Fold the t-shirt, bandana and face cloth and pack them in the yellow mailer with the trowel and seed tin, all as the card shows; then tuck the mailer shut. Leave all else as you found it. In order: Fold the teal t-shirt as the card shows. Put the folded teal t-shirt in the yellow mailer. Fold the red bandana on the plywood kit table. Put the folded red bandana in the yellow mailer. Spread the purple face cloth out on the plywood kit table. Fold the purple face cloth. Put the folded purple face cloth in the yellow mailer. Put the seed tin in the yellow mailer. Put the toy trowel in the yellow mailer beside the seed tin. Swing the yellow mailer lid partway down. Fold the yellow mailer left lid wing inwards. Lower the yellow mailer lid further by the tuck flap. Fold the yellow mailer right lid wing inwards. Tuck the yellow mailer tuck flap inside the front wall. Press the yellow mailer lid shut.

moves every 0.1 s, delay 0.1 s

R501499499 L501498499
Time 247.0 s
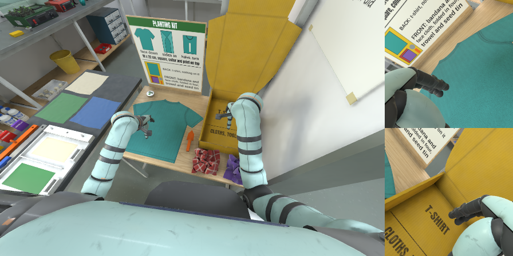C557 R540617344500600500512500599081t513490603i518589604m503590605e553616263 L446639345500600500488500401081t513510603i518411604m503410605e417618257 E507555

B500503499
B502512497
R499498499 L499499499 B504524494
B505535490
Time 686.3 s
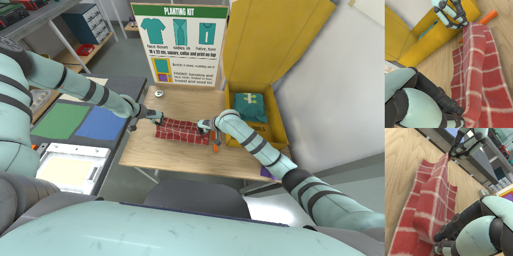C558 R511642335497600505417495555000t513534605i519542606m503543605e583608270 L458639347504600505407506465000t512468605i518458606m504459605e407534315 E507555

R504508513501494499500 L504509515501506501500e519510509
R504509512501495499500 L504510514501506501500e517514508
R504509511501495499500 L504512512501506501500e514516506
R504509511500494499500 L504512511501505501500e512518505
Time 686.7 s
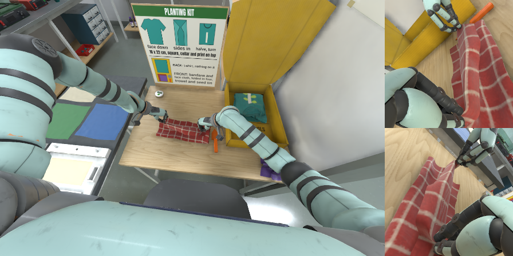C558 R513647343498600507412495546000t512534605i519542606m503543605e582606275 L460644356504600506403505476000t512468605i518457606m504459605e417538320 E507555

R504510509500495500500 L503512510501505501500e510519504
R503510508501495500500 L502513508501505501500e508519502
R503510507501495499500 L502513507501504501500e507520501
R503509506501496499500 L502512506501504501500e506520500
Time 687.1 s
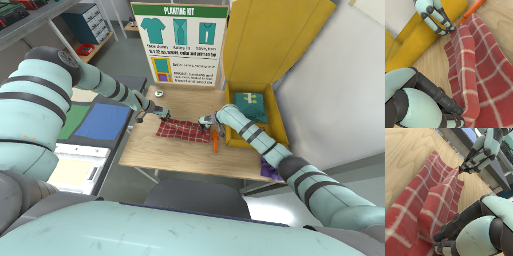C558 R514651348498600507408495539000t512534605i519543606m503543605e579604278 L462650361503600507401504484000t512468605i518457606m504459605e421545321 E507555

R503509504500497499500 L501511505501503500500
R503508504500497499500 L500510504501503500500
R502506503 L500509503
R502505502500498500500 L501507501500502501500e503514499
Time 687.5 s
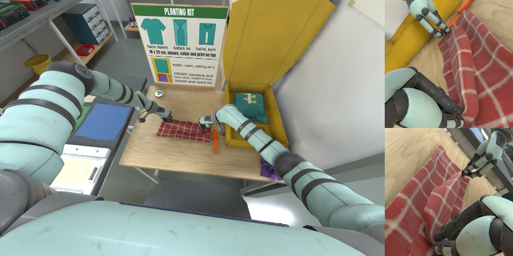C558 R515656351499600507406496534000t512534605i519543606m503543605e577603281 L463655364503600507401504490000t512468605i518457606m504459605e424553322 E507555

L500503500e500509499
L499501499e500505499
Le500503499
hold
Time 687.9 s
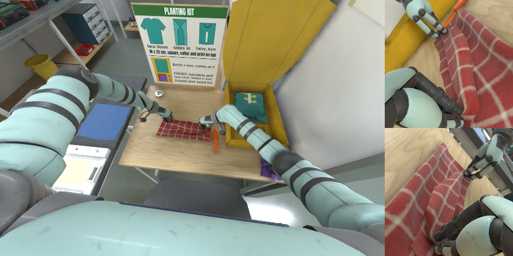C558 R515657352498600507406496532000t512534605i519543606m503543605e576602281 L463657365503600507400503492000t512468605i518457606m504459605e425556321 E507555

hold
hold
R500496495 L498497495500498500500
R499493491500501500500 L497493491
R499491488500503500500 L497490488500497500500
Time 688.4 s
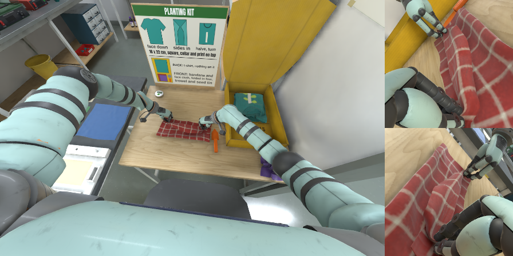C558 R515657351498600507406496533000t512534605i519543606m503543605e576603281 L463657365502600507400503491000t512468605i518457606m504459605e424555321 E507555

R499489486500504500500 L498488485500496500500e482489496
R498488484499504500500 L497487483499496500500
R497488481499504500500 L496487481499496500500
R497490479499505500500 L496488478499495499500
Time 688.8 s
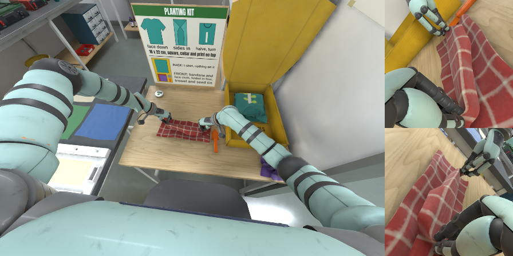C558 R514653346498600507407496538000t512534605i519543606m503543605e580604277 L462652359502600507401503486000t512468605i518457606m504459605e417549320 E507555

R496492478498505500500 L496490476499494499500
R496494477498505501500 L495492475499494500500
R496495476499505501500 L495492475498495500500
R495495475499505501500 L495493474498495499500
